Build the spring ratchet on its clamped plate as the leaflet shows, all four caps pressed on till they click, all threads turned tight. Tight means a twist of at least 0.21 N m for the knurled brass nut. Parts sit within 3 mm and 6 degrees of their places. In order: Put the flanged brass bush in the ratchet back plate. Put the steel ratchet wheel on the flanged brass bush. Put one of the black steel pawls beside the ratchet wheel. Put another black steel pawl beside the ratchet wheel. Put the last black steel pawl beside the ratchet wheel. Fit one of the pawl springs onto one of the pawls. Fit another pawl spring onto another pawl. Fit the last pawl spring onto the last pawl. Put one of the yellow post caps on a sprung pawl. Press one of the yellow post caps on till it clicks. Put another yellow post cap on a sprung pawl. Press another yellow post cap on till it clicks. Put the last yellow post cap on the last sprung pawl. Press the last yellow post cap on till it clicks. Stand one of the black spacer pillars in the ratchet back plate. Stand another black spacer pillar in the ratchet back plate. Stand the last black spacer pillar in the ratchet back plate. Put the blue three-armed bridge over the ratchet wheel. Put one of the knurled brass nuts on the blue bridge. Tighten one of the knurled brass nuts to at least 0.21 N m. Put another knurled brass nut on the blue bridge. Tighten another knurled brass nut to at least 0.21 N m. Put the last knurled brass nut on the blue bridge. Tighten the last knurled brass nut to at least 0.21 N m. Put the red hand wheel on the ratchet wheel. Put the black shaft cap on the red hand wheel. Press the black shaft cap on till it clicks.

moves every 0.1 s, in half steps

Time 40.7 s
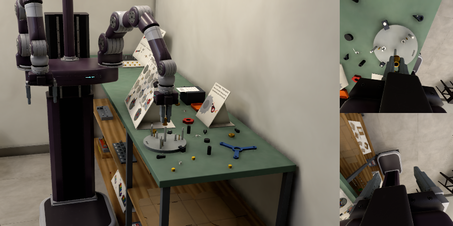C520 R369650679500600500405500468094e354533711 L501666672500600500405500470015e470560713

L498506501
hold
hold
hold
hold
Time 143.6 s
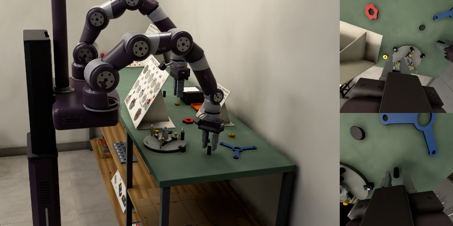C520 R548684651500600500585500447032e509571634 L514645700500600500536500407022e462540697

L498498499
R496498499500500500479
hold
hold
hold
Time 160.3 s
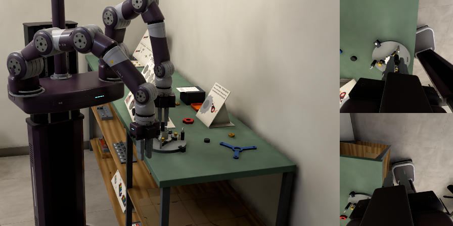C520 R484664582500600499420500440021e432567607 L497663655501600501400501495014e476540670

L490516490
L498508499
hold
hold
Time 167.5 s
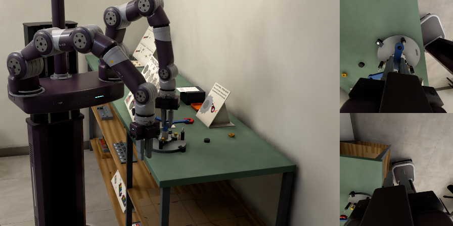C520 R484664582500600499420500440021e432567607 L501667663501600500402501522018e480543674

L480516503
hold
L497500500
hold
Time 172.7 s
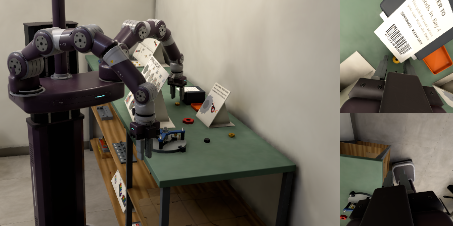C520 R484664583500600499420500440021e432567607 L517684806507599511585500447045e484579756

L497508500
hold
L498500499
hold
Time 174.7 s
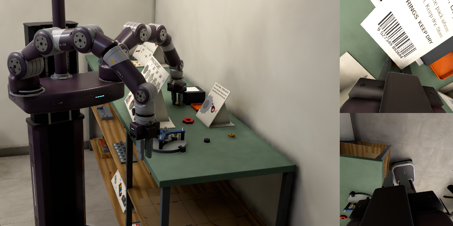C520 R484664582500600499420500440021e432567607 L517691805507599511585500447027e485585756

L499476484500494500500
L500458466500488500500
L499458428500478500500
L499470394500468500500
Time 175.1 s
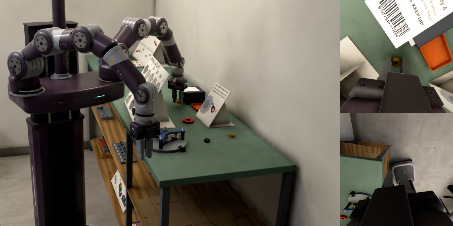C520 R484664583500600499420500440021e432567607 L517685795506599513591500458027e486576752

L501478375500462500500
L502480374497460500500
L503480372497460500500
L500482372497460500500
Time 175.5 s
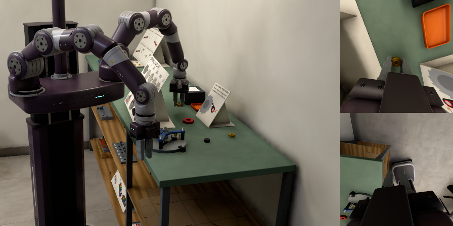C520 R484664582500600499420500440021e432567607 L518681772502599514598500481027e490564738

L500480372498460499500
L498480371498460499500
L500480370497460500500
L501482371497460500500
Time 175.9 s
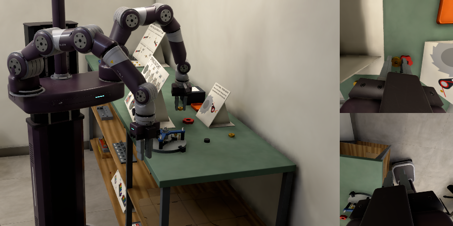C520 R484664582500600499420500440021e432567607 L518676742498599515599500513027e491558721

L501482371497460500500
L500480372497460498500
L498480371496458499500
L498480371497458500500
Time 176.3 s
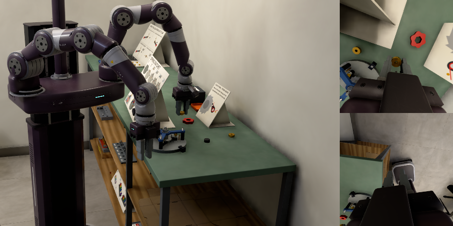C520 R484664582500600499420500440021e432567607 L519672716494599513591500541027e491554705

L500480370497460500500
L501480371497460500500
L499480374496460499500
L499482381496462499500
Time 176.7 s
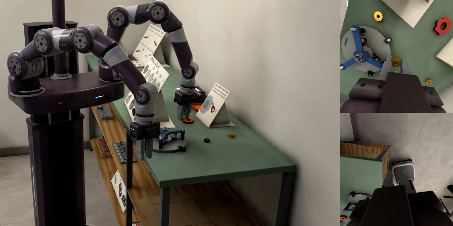C520 R484664582500600499420500440021e432567607 L520669691491599511576499565027e490551690

L500490404497470500500
L500502434497480500500
L500510466497490500500
L499512487
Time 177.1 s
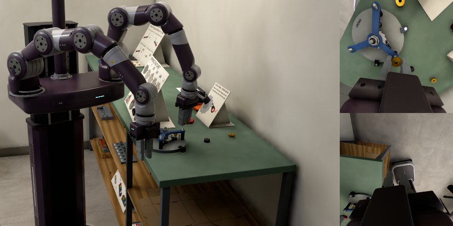C520 R484664582500600499420500440021e432567607 L520670679490599509568500574027e490553682

hold
hold
hold
hold
L496504499
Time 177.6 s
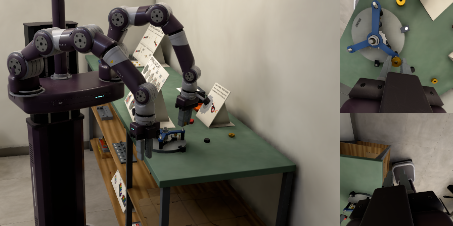C520 R484664582500600499420500440021e432567607 L520670679490599509568500574027e491553682

L496510499502498501500
L496512499
L497512500
L497514500
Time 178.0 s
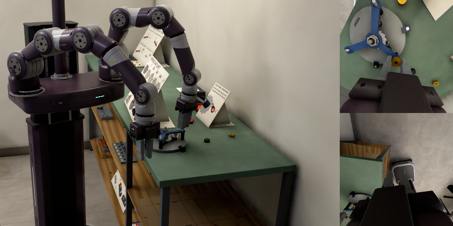C520 R484664582500600499420500440021e432567607 L520674679489599510567500574027e492555681

L497512500
L497508500
hold
L497500500
hold
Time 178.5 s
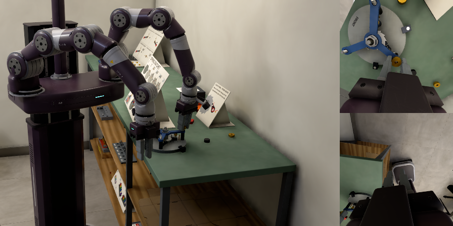C520 R484664582500600499420500440021e432567607 L520675679489599510567500574027e493557681

L497498500
hold
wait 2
L497498500501500498510
L497500500498498496509
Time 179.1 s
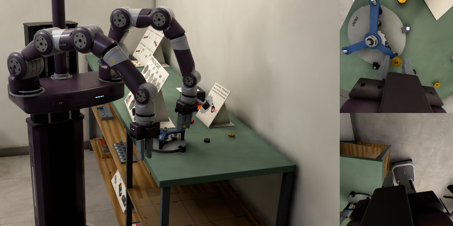C520 R484664582500600499420500440021e432567607 L520675679489599510567500574037e493557681

L497500500490484486500
L496498502482472477500
L496496502484476481500
L498496503494490491484
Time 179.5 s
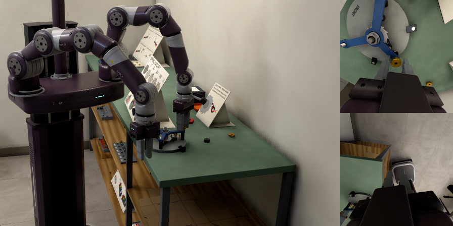C520 R484664582500600499420500440021e432567607 L519675679500600500555500583026e490554685

hold
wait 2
L500498500
L500498500500500500490
hold
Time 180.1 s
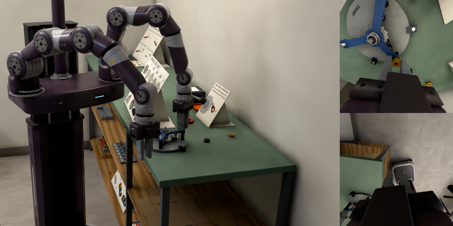C520 R484664582500600499420500440021e432567607 L519675679500600500555500583025e489554685

hold
L501496498500526500500
L502496497500554500500
L502496497500586500500
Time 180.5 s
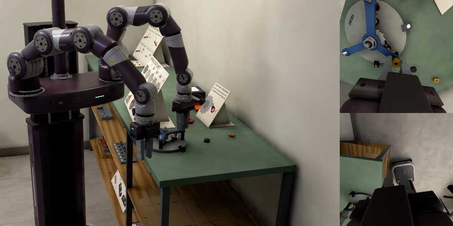C520 R484664583500600499420500440021e432567607 L519675679500600500574500567025e489554685

L502496497500608500500
L502496497500620500500
L501496496501624498500
L500496497501624498500
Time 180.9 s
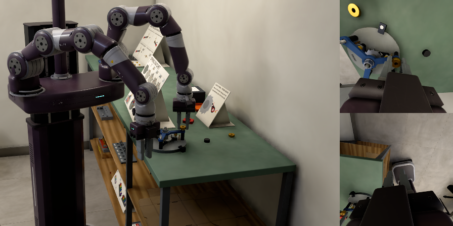C520 R484664583500600499420500440021e432567607 L520675679500600500599500490025e490554685

L498496496500622500500
L498496496500622500500
L498496496501622498500
L497496498501624498500
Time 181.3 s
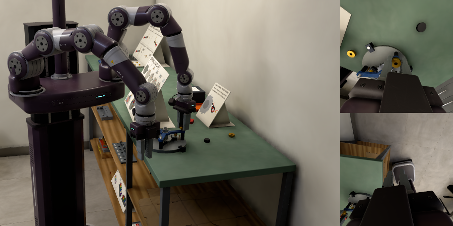C520 R484664582500600499420500440021e432567607 L520675679500600500566500424025e490554685

L497496498501624498500
Re502500501 L495496497502622501500e494504501
L496496499502622501500
L496496499503622500500
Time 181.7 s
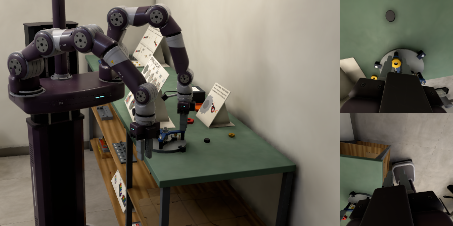C520 R484664582500600499420500440021e432567607 L520675679500600499474499403025e489555685

L494496501503622500500
L494496501503622500500
L496496502503622500500
L496496502501624498500
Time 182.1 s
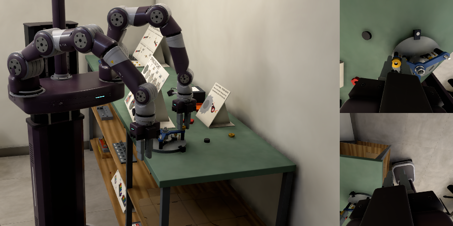C520 R484664582500600499420500440021e432567607 L520675678500600499410500457025e490554685

L496496502501622498500
L498496503503622500500
L498496503502622497500
L499496504502622497500
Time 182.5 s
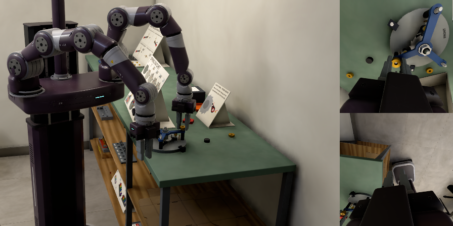C520 R484664582500600499420500440021e432567607 L519675678500600499409500542025e490554685

L500496503502622497500
L500496503502622497500
Re501500498 L500496503502618497500e494504501
L502496501501600498500
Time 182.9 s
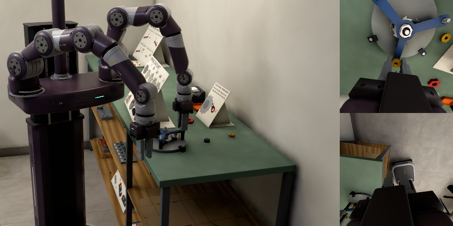C520 R484664582500600499420500440021e432566607 L519675679499600499471500596025e490554685

L502496501501570498510
L502496501501516498509
L502496501501464498500
L499498502500418500500
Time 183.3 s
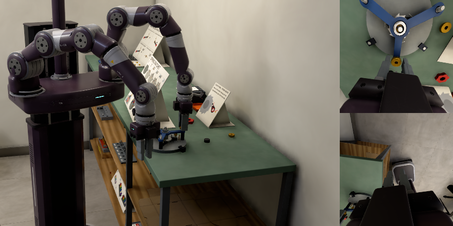C520 R484664582500600499420500440021e432566607 L520675679500600500471500596034e490555685

L497498500498390499500
L497498500498378499500
L497498500500376500500
L497498500499376502500
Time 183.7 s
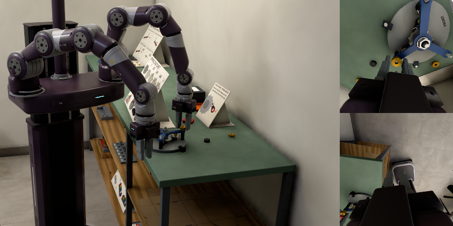C520 R484664582500600499420500440021e432566607 L520675679500600500408500540034e490554685

L497498500499376502500
L497498500500376500500
L497498500500376500500
L498498499498376499500
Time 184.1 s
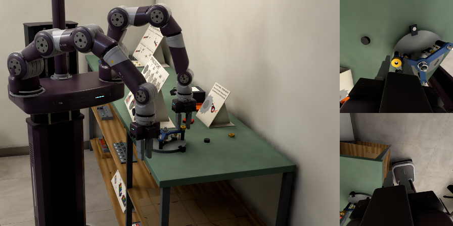C520 R484664582500600499420500440021e432566607 L520675679500600500411500454034e490554684

L498496499498376499500
L497496500499376502500
Re500500500 L497498500499376502500e496504502
L497500500498376499500
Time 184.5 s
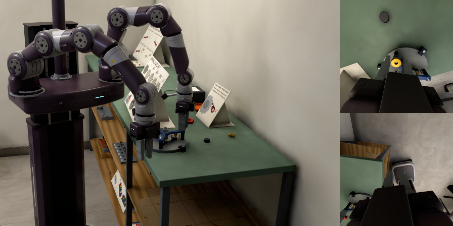C520 R484664582500600499420500440021e432566607 L520675679500600500480500402034e490554685

L497498500498374499500
L496498499497376500500
L497498500499376502500
L497498500499376502500
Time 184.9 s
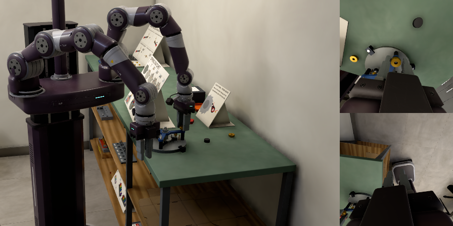C520 R484664582500600499420500440021e432566607 L520675679500600500563500423034e490554685

L497498500500376500500
L497498500498376499500
L497496500498374499500
L497496500498376499500
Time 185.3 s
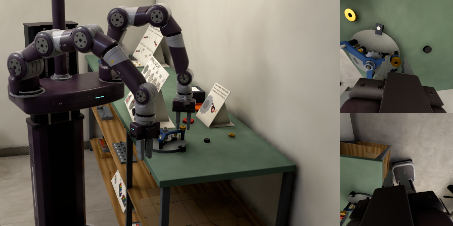C520 R484664582500600499420500440021e432566607 L520675679500600500600500501034e490554685

L497498500500376500500
L497498500499376502500
L497498500497380500485
L497498500498400499500
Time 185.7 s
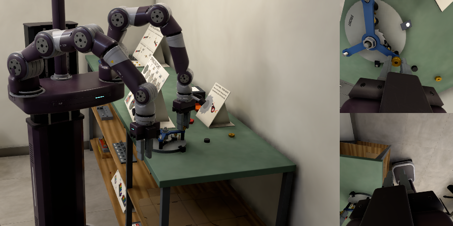C520 R484664582500600499420500440021e432566607 L520675679500600499564501576027e490554685

L497498500500426500500
L497498500500460500500
L497498500500486500500
L497498500500498500490
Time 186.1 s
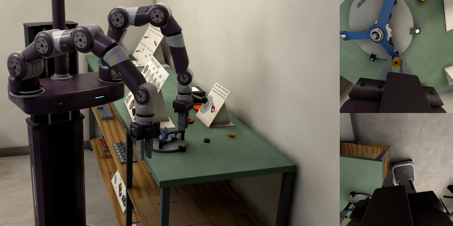C520 R484664582500600499420500440021e432566607 L520675679500600499543500590025e490554685

hold
Re500500500 L497498500500504500500e496506499
L497498500501526498500
L497498500503552500500
L497498500503584500500
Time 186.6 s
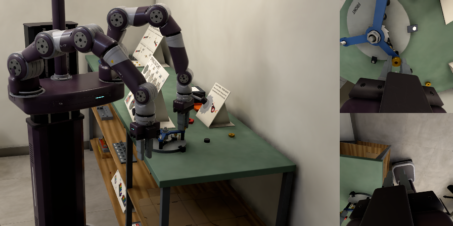C520 R484664582500600499420500440021e432566607 L520675679500600500559500581025e490554685

L497498500503610500500
L497498500501622498500
L497498500501624498500
L497498500503624500500
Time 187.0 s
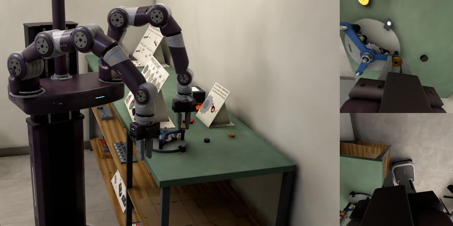C520 R484664582500600499420500440021e432566607 L520675679500600500597500523025e490554684

L497498500503624500500
L499498502501624498500
L499498502500624500500
L499498502503624500500
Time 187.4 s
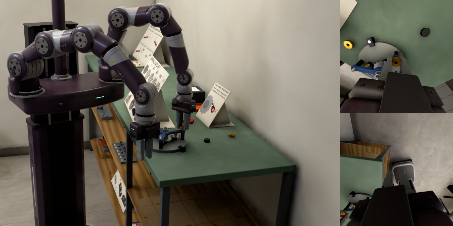C520 R484664582500600499420500440021e432566607 L520675679500600500572500430025e490554684

Re500500500 L499498502501624498500e496504499
L499498502501624498500
L499498502503624500500
L499498502503624500500
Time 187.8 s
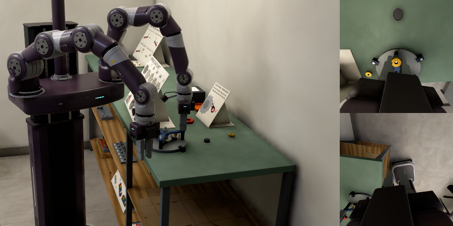C520 R484664582500600499420500440021e432566607 L520675679500600500502500400025e490554685

L497498500503624500500
L497498500503624500500
L497498500503626500500
L497498500503626500500
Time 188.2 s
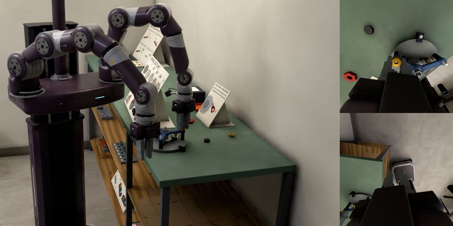C520 R484664582500600499420500440021e433566607 L520675679500600500424500435025e490554684

L497498500501624498500
L497500500501624498500
L497500500501624498500
L497500500501624498500
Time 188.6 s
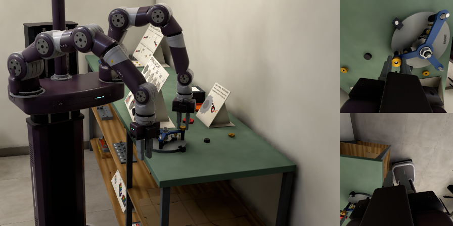C520 R484664582500600499420500440021e432566607 L520675679500600500404500529025e491554684

L497500500501624498500
L497500500501624498500
L497500500501620498500
L497498500501600498500
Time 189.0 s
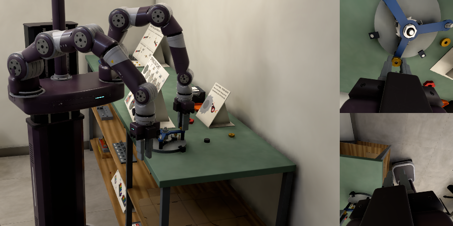C520 R484664582500600499420500440021e432566607 L520675679500600500462500592025e491554684

L497498500501570498510
L497498500500516500509
L497498500500464500500
L497498500500418500500
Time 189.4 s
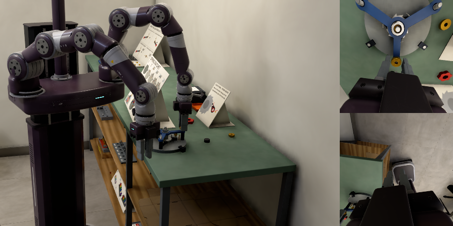C520 R484664582500600499420500440021e432566607 L520675679500600500478500598034e491554684

L497498500498390499500
L497498500498378499500
L497498500500374500500
L497498500500376500500
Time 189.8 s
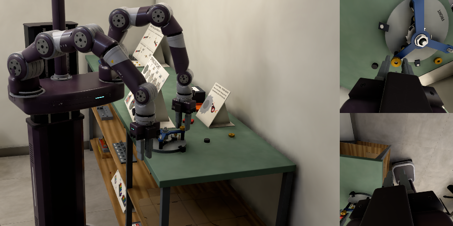C520 R484664582500600499420500440021e432566607 L520675679500600500413500550034e491554684

L497498500500376500500
L497498500498376499500
L497498500498376499500
L497498500498374499500
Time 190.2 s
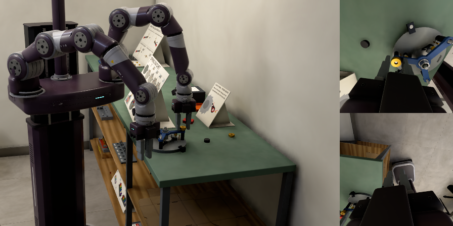C520 R484664582500600499420500440021e432566607 L520676679500600500407500464034e491554684

L497498500499376502500
L497498500499376502500
L499498502498376499500
L497498500498376499500
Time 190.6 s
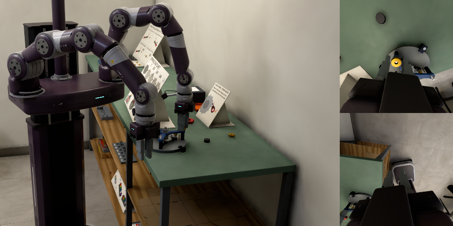C520 R484664582500600499420500440021e432566607 L520676679500600500469500405034e492554684

L497498500498376499500
L497498500499376502500
L497498500499376502500
L497498500498376499500
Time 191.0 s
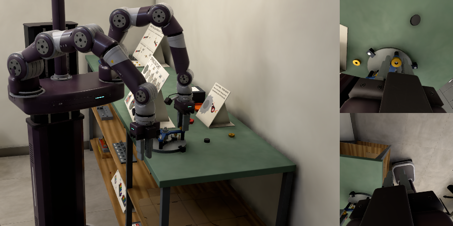C520 R484664582500600499420500440021e432566607 L520676679499600500555500416034e492554684

L498496499498376499500
L497496500498376499500
L497498500500376500500
L497498500500376500500
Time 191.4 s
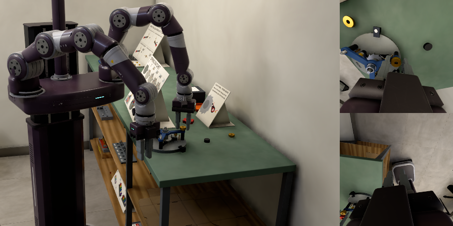C520 R484664582500600499420500440021e432566607 L520675679500600500599500490034e492553684

L497498500498376499500
L497498500498376499500
L497498500498380499485
L497498500500400500500
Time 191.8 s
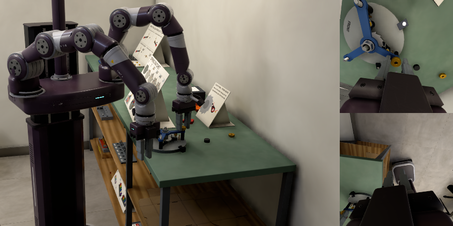C520 R484664582500600499420500440021e432566607 L520675679500600500571500570027e492553684

L497498500500426500500
L497498500500460500500
hold
L497498500500498500490
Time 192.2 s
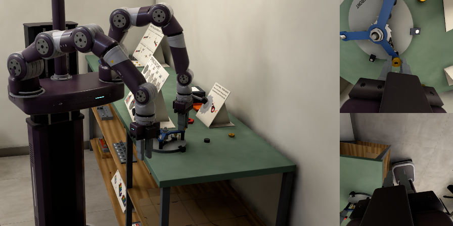C520 R484664582500600499420500440021e432566607 L520675679500600500543500590026e492553684

hold
hold
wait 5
L496498502500526500500
L496498502498554499500
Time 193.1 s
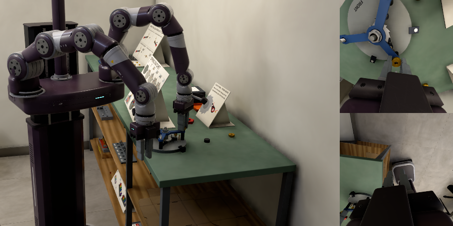C520 R484664582500600499420500440021e432566607 L520675679500600500553500585025e492553684

L496498502501582498500
L496498502501602498500
L496498502501612498500
L496498502503614500500
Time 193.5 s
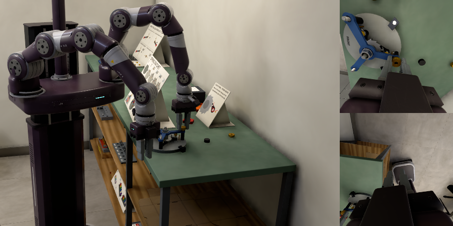C520 R484664582500600499420500440021e432566607 L520675679500600499596500528025e492553684

L496498502503616500500
L496498502503616500500
L496498502501616498500
L496498502501614498500
